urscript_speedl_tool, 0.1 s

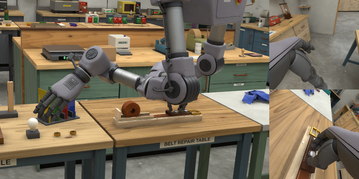R 237 620 1986, 0 100 1, 96 0 26, 30, tips 15 25 124, 22 69 125, 5 70 126, -11 41 62, -27 38 56. L -256 434 1324, -44 87 22, 45 0 90, 96, tips 15 12 123, 26 -105 124, 5 -106 125, -16 -106 122, -40 -102 103. Base. Camera 682, 1 26 97, 100 -6 0

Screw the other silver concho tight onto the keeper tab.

speedl(in_tool([0.002, -0.005, -0.013, 0.00, 0.01, -1.60]), a=5) # right
rq_move(177) # right
set_thumb([0.000, 0.000, 0.000]) # right
set_index([0.000, 0.000, 0.000]) # right
set_middle([0.000, 0.000, 0.000]) # right
set_ring([0.000, 0.000, 0.000]) # right
set_little([0.000, -0.010, 0.016]) # right
speedl(in_tool([0.000, 0.000, 0.000, 0.00, 0.00, 0.00]), a=5) # left
rq_move(0) # left
set_thumb([0.000, 0.000, 0.000]) # left
set_index([0.000, 0.000, 0.000]) # left
set_middle([0.000, 0.000, 0.000]) # left
set_ring([0.000, 0.000, 0.000]) # left
set_little([0.000, 0.000, 0.000]) # left
set_base([0.000, 0.000, 0.00])
